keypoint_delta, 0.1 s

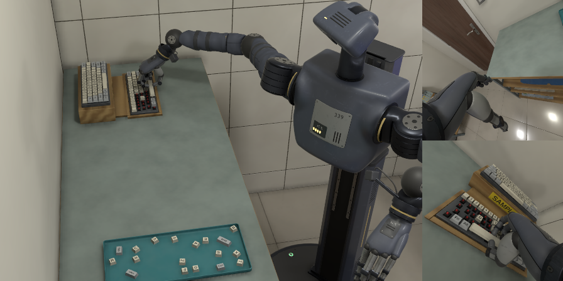R -231 1249 1986, 0 100 0, -98 0 -20, 4, tips 18 33 107, 18 59 108, 7 45 63, -10 42 56, -22 42 51. L 380 1061 922, 0 100 0, 68 0 74, 96, tips 15 12 123, 21 -106 124, 4 -106 125, -13 -107 122, -28 -104 102. Base. Camera 1284, 0 61 80, 100 -1 0

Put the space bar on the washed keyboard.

R500503500495499500504499502t501506497i501494497m500500500r500499501l500500500 L500500500 B500500500
